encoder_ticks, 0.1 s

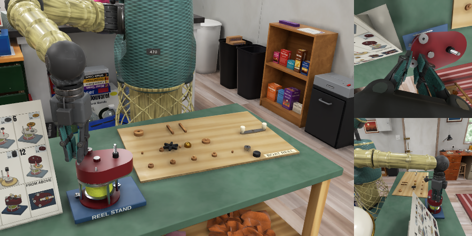R joints 106 23 64 61 -68 -82 -140, 968 -170 173, 0 0 -100, 14 99 0, 16. Torso joints 552. Camera 1755 49 631, -91 3 -42, 3 100 2
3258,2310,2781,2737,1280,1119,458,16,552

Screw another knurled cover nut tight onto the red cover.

3255,2310,2778,2740,1277,1127,450,8,552
